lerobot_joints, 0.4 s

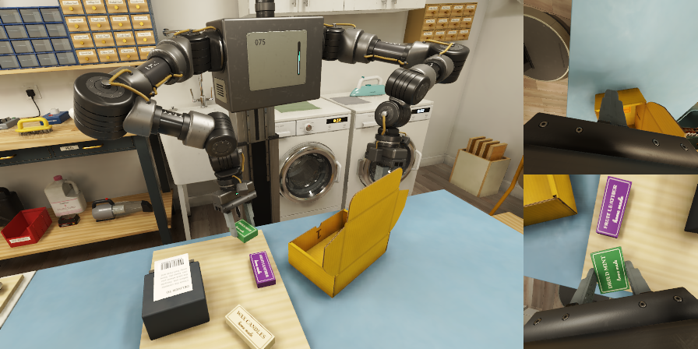R joints 78 45 -115 130 -60 -41 -28, 389 -264 835, 25 7 -97, 25 -97 0, 49. L joints 80 30 -97 112 -70 -18 70, 478 141 892, 13 -19 -97, 98 -13 15, 0. Torso joints 783. Base. Camera 963 -462 1304, -81 37 -45, 44 90 -5
{"right_j1.pos": 78.0, "right_j2.pos": 45.3, "right_j3.pos": -115.2, "right_j4.pos": 129.5, "right_j5.pos": -59.9, "right_j6.pos": -41.0, "right_j7.pos": -28.3, "right_grip.pos": 44, "left_j1.pos": 80.2, "left_j2.pos": 29.9, "left_j3.pos": -96.6, "left_j4.pos": 112.0, "left_j5.pos": -70.2, "left_j6.pos": -17.6, "left_j7.pos": 70.5, "left_grip.pos": 0, "t1.pos": 782.8, "forward.pos": 0.0, "left.pos": 0.0, "turn_left.pos": 0.0}

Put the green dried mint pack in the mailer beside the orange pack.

{"right_j1.pos": 86.3, "right_j2.pos": 44.1, "right_j3.pos": -113.6, "right_j4.pos": 127.8, "right_j5.pos": -63.6, "right_j6.pos": -32.0, "right_j7.pos": -25.0, "right_grip.pos": 42, "left_j1.pos": 80.2, "left_j2.pos": 30.3, "left_j3.pos": -96.6, "left_j4.pos": 111.8, "left_j5.pos": -70.0, "left_j6.pos": -17.4, "left_j7.pos": 69.9, "left_grip.pos": 0, "t1.pos": 781.6, "forward.pos": -0.1, "left.pos": 0.0, "turn_left.pos": 0.0}
